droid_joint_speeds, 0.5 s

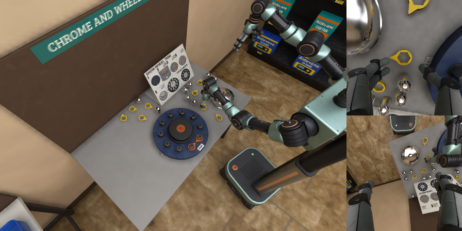R joints 111 -21 4 8 -113 -67, 623 -10 505, 0 0 -100, 0 100 0, 126, tips 0 -75 146, 12 74 147, -12 74 147. L joints 40 -1 60 -1 -100 -64, 617 228 69, 0 0 -100, -43 90 0, 61, tips 0 40 146, 12 -39 146, -12 -39 146. Torso joints 758. Base. Camera 78 886 1292, 41 -28 -87, -56 -83 0

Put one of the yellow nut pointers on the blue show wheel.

[0.01, 0.00, -0.01, 0.00, 0.01, 0.00, 0.00, 0.000, 0.000, 0.000, 0.000, 0.000, 0.000, 0.000, 0.000, 0.000, -0.01, -0.01, -0.27, 0.01, 0.28, 0.05, 0.51, 0.000, 0.000, 0.000, 0.000, 0.000, 0.000, 0.000, 0.000, 0.000, 0.000, 0.000, 0.000, 0.000]
